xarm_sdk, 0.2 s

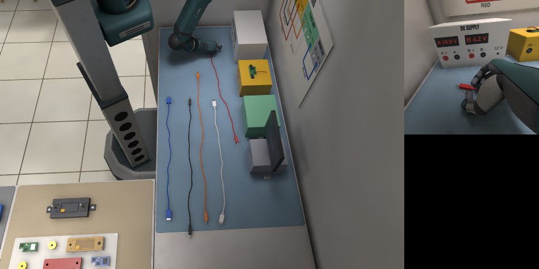R 444 -10 6, 55 45 -70, 64 -77 0, 9, tips 18 30 106, 18 64 108, 6 45 78. Base. Camera -171 -873 1076, 26 39 -88, 85 -53 1
arm.set_servo_cartesian([444.4, -10.3, 6.0, 179.8, -45.4, 39.8])
arm.set_gripper_position(84)
arm.move_thumb(17.9, 29.9, 106.2)
arm.move_index(17.9, 64.3, 107.8)
arm.move_middle(6.4, 44.5, 78.3)
base.move(0.0, 0.0, 0.0)

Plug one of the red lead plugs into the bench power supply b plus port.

arm.set_servo_cartesian([438.5, -12.5, 5.7, 180.2, -40.5, 41.8])
arm.set_gripper_position(82)
arm.move_thumb(17.9, 29.8, 106.2)
arm.move_index(17.9, 64.1, 107.8)
arm.move_middle(6.3, 44.1, 76.8)
base.move(0.1, 0.0, 0.0)
